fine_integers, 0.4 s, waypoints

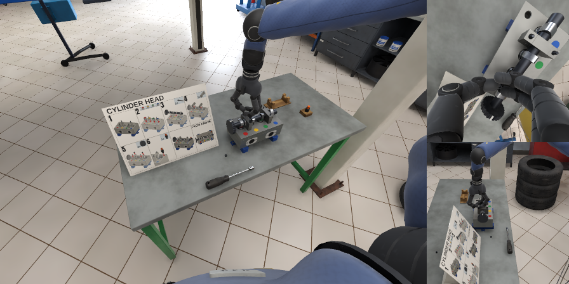R 759 -299 975, 0 0 -100, -77 -64 0, 0, tips 0 -9 158, 15 2 156, -15 16 161. Base. Head -12 49. Camera 134 -24 1541, 64 -13 -76, -21 -98 0
75864,-29856,97464,-28418,13299,21,0,0,-912,15755,1517,231,15640,-1517,1605,16055,0,0,0,-2088,8546

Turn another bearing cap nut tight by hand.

75198,-30059,97397,-21293,23032,50,0,0,253,14939,1517,-250,15361,-1517,146,15329,-12,-1,-2,-2082,8546
